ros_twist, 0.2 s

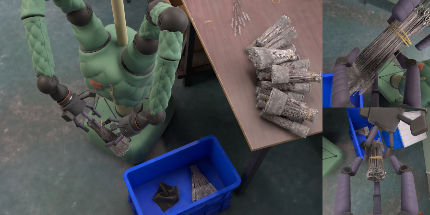R 454 188 849, -7 64 -77, 28 75 60, 74. L 441 233 777, 40 -69 -61, -29 -72 63, 86. Camera 921 752 2050, -46 -26 -85, -49 87 0

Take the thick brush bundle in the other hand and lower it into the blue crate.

right_twist: {linear: {x: 0.000, y: 0.001, z: 0.000}, angular: {x: 0.00, y: 0.00, z: 0.00}}
right_gripper: {position: 0.034}
left_twist: {linear: {x: 0.000, y: 0.000, z: 0.000}, angular: {x: 0.00, y: 0.00, z: 0.00}}
left_gripper: {position: 0.077}
